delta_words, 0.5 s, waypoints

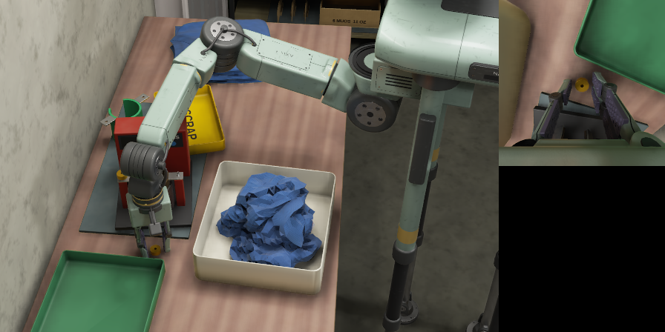R -229 1332 1182, 0 100 0, -97 0 -25, 35. Base. Camera 1354, -1 68 73, 100 2 0

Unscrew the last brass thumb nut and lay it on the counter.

R left 2 up 48 away 4 cw 14
